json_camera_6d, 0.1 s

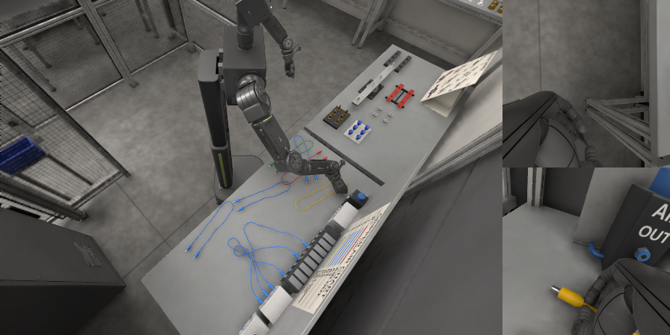R 504 117 1266, 29 29 91, 46 79 -40, 0, tips 15 31 88, 16 47 89, 5 37 59, -8 34 53, -18 33 47. L 273 -585 1469, 12 99 -11, -26 -7 -96, 10, tips 15 -23 90, 14 -56 92, 5 -37 62, -8 -34 55, -18 -33 50. Base. Camera 1160, 2 -46 -89
{"right": {"position": [0.504, 0.117, 1.266], "rotation": [0.837, -0.538, -0.099, 0.460, 0.791, -0.403], "gripper": 0.000, "thumb": [0.015, 0.031, 0.088], "index": [0.016, 0.047, 0.089], "middle": [0.005, 0.037, 0.059], "ring": [-0.008, 0.034, 0.053], "little": [-0.018, 0.033, 0.047]}, "left": {"position": [0.273, -0.585, 1.469], "rotation": [0.958, -0.142, -0.248, -0.259, -0.073, -0.963], "gripper": 0.010, "thumb": [0.015, -0.023, 0.090], "index": [0.014, -0.056, 0.092], "middle": [0.005, -0.037, 0.062], "ring": [-0.008, -0.034, 0.055], "little": [-0.018, -0.033, 0.050]}, "base": [0.000, 0.000, 0.000]}

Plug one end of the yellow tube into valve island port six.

{"right": {"position": [0.504, 0.115, 1.264], "rotation": [0.837, -0.537, -0.099, 0.460, 0.791, -0.402], "gripper": 0.000, "thumb": [0.015, 0.036, 0.087], "index": [0.017, 0.042, 0.088], "middle": [0.005, 0.037, 0.056], "ring": [-0.008, 0.034, 0.052], "little": [-0.018, 0.033, 0.046]}, "left": {"position": [0.273, -0.585, 1.469], "rotation": [0.958, -0.142, -0.248, -0.259, -0.072, -0.963], "gripper": 0.011, "thumb": [0.015, -0.023, 0.090], "index": [0.014, -0.055, 0.091], "middle": [0.005, -0.037, 0.062], "ring": [-0.008, -0.034, 0.055], "little": [-0.018, -0.033, 0.050]}, "base": [0.000, 0.000, 0.000]}
